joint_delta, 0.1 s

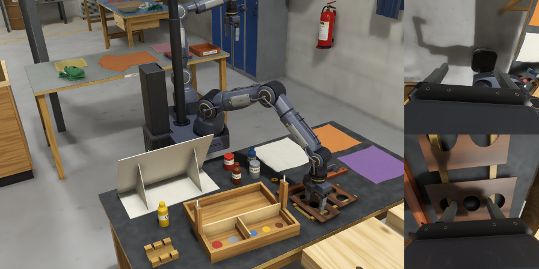R joints 60 50 -14 61 4 51 -76, 272 -715 27, 0 0 -100, 12 -99 0, 69. L joints -8 8 3 73 -21 103 7, 408 272 482, 0 0 -100, 0 -100 0, 110. Torso joints 590. Base. Camera -620 -1711 1060, 33 81 -48, 92 -40 -4

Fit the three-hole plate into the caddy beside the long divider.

R497490499503498507501494 B500500500
